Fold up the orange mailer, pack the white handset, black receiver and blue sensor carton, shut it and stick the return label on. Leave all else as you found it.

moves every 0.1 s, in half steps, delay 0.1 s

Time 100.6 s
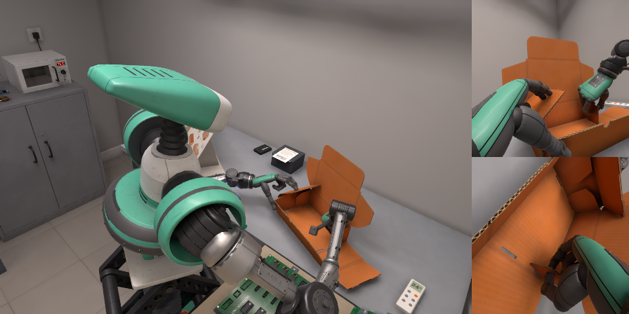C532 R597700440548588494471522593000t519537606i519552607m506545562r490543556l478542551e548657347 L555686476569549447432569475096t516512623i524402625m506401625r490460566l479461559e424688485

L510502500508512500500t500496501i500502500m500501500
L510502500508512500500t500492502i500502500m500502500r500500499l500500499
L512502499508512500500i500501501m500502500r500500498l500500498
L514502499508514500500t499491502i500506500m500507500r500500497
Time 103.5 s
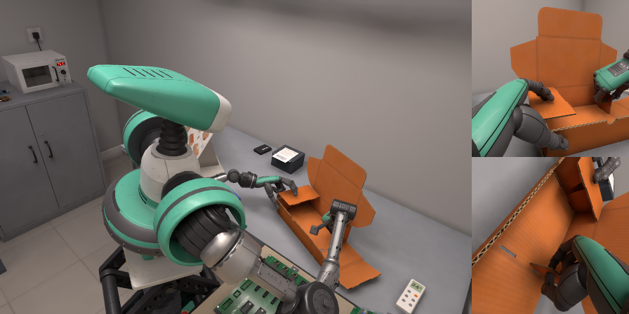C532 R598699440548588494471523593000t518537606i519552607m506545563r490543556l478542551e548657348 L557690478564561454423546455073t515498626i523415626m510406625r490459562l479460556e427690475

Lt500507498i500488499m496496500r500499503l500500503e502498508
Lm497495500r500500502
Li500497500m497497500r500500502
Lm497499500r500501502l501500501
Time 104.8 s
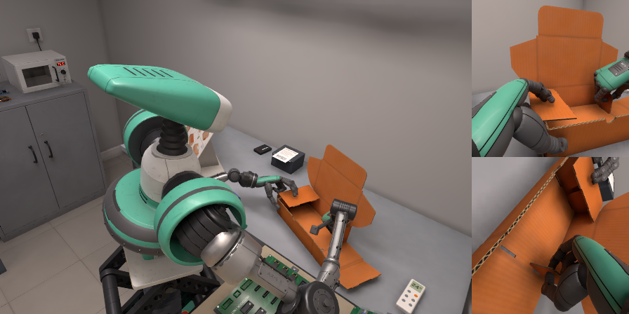C532 R598699440547588494471523593000t518537606i519552607m506545563r490543556l478542551e548657348 L557690478563562454423545455069t515498624i523421625m507407626r490460566l479461559e428690477

Lm499512500
hold
Lm498512499
Lt500499500m498501499
Lt500487500i500506499m498506498r500500498l500500499
Lt501474499i499512498m498512498r500500497l500500497
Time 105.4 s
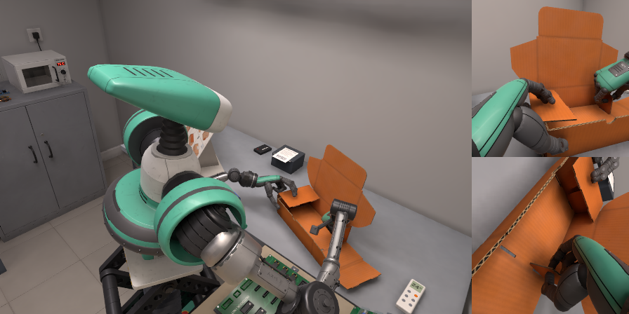C532 R598699440548588494471523593000t518537606i519552607m506545563r490543556l478542551e548657348 L557690478563562454423545455067t515498625i523423625m508411626r490460566l479461559e428690477

Lt502466496i499516497m498518497r500500497
Lt501472496i499511498r500500497
Lt501474493i499513497m498521496r500500497l501499498
Rt499515491 Lt501484496i500508500m498518498l501499498
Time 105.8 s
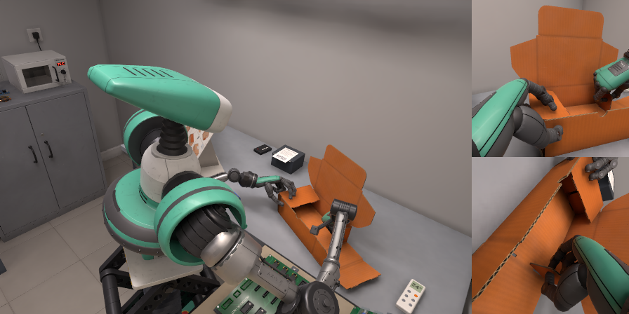C532 R598699440548588493471523593000t518537606i519552607m506545563r490543556l478542551e548657348 L557690478563562453423545455034t516476624i522438622m508417624r490460563l479460557e427690477

Lt500493498i500504501m498515499r500500497l501499498
Lt500499500i501498502m498511499l500500498
Lt500502500i501495502m498508499r500499497l500500498
Lt500503500m498506499l500500498
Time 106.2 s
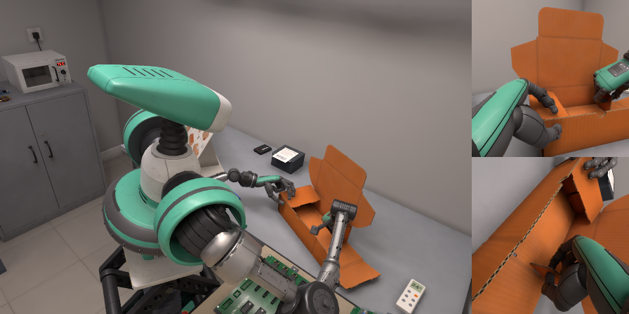C532 R598699440548588494471523593000t518537606i519552608m506545563r490543556l478542551e548657348 L557689478563562453423546455028t515475623i523443623m508422625r490460560l479460554e427690477

Lt500501500i501498501m498508499l500499499
Rt499512493i502488492 Lt500502501r500499500
Rt500504498i501496498 L500512502t500502501m498507500r500500502l500500502
Rt500499500i500501500 L500516502t500502501r500500503l500501503
Rt500499500 Lt500503500i500483501m498501500r500501504l500502503
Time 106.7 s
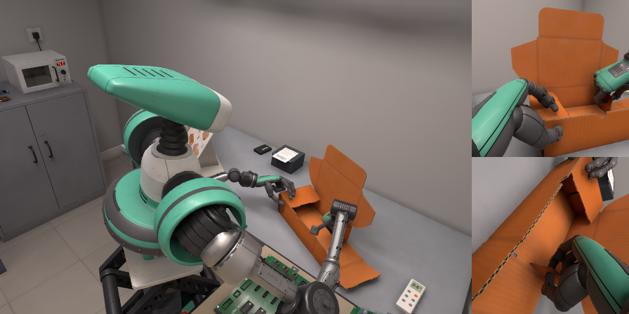C532 R598699440548588493471523593000t518537606i520552608m506545563r490543556l478542551e548657348 L557689478564561453423546455033t515479624i524440625m508422626r490459559l478459554e428690477

R499502502 Lt500501500i500487501m498505500l500501503
R496486501i500501500 L502516501t500504500i500485500m498502499
R494468499t500497500i499504500 Li500494500r500500502
R493456497t500490500i498512500m500499505r500498503l500499501 Lr500500503l500500502
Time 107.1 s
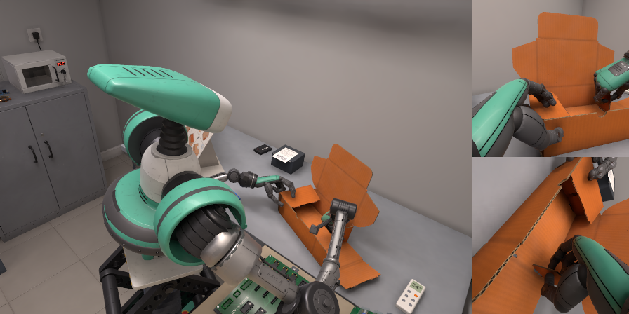C532 R597698440547588493471523593000t518535606i519553608m506545563r490543556l478542551e548656348 L557690478564561453423546455043t515481624i524425625m509421625r490460562l478460557e427690477

R491456496502502501500t499486500i498517500m500499506r500498506l501497503 Lm497503500
R483464490513510511500t498484501i498519500m500500506r500499505l500499504 Lm497504500r499500504
R477474479524520523500t497489501i498514500m500500506r500500503l501499503 Lm496505500r499500504l501500501
R473482471532526532500t498495500m500499505r500500502l500500502 Lr499500505
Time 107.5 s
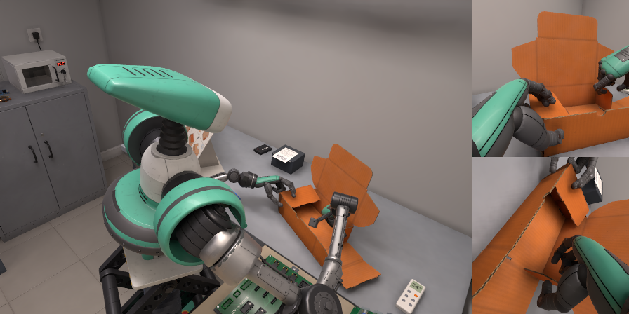C532 R594690438543590496474517595023t517520607i517572608m506544569r490541561l478540554e548654345 L557690478564561453423546456047t515483624i524423626m509420625r490460564l478460559e427690477

R472482470532526533500m500499504r500500502l501499505e470496435 Lm496506500
R470484468530526532500t501500499 Lm496507499r500500504
R466488467526528533500m500500501r500500502 Lm495508499
R455500465514530536500m500500501r500500502
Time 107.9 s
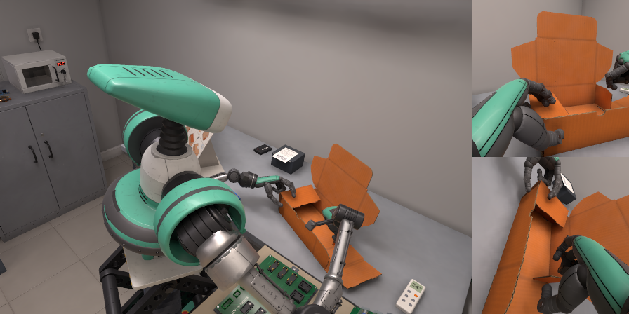C532 R587686432523597510492492599028t516517607i516577608m506543573r490541563l479539559e543654333 L557690478564561453423546456047t515483624i524423626m508420626r489460566l479460559e427690477

R451516464503530538500r500500502 Lm495509499
R463550472495518530500 Lr501499502
R482576484492502520500r500499501 Lm495510498
R496564491494478510500 Lm495511498
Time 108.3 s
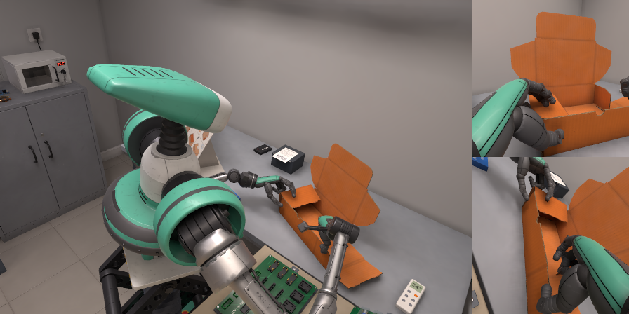C532 R577692426503599510510490599028t516517606i516577608m506543574r490541565l479539559e537652324 L557690478564561453423546456048t515483624i524423626m507419626r490460567l479460559e427690478

R501532496495456503500 Lm495512497
R504508501497442497500 Lr500499501
R508502506501440494500 Lm495512497
R511502510504440491500i500499500 Lm496513497
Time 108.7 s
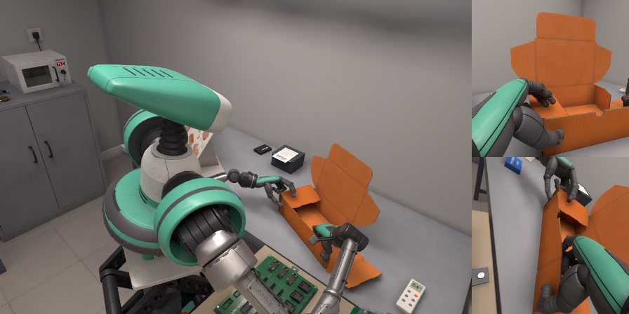C532 R577698425500600508481492598028t516517606i516578608m506544574r490540566l479539559e539655328 L557690478564561453423546456047t515483624i524423626m507420626r490460566l479460559e427690478

R511500514507442488500 Lm496513497
R514500517512444483500
R516500523515450486500t499500500 Lm497514496
R523498538518476500500
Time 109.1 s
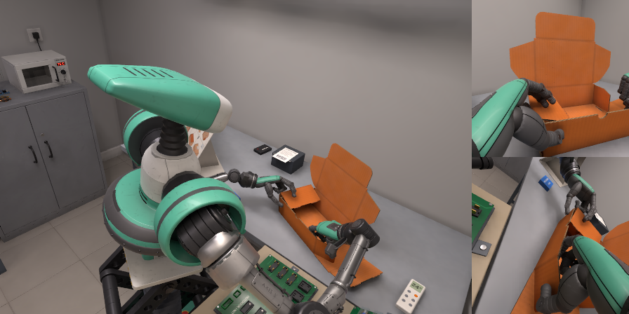C532 R580698427504599515444490582028t517517606i516576608m506543574r490540566l479539559e543657337 L557690478564561453423546456047t515483624i524423626m506421626r490460566l479460559e427690478

R529498555518506516500t498499500 Lm497514496
R525500570511532522500 Lm497514496
R510502576503544520500 Lm498513497r499500500
R483502576499542515500t499500500 Lr500501499
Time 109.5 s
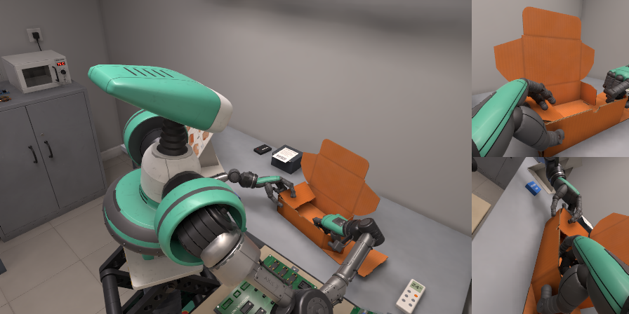C532 R584698439496597525451477584028t516516607i516577608m506543574r490540566l479539559e545660347 L557691478563562453423545456044t515484624i524423626m503428623r490459567l479460559e427690477

R456502568498534509500e492514502 Lm500505499
R431500549t500501500e489512488 Lm500502500
R422500526500502500500e485510481 Lm501500500r500500499
R445500509t501500500 Lm501499501
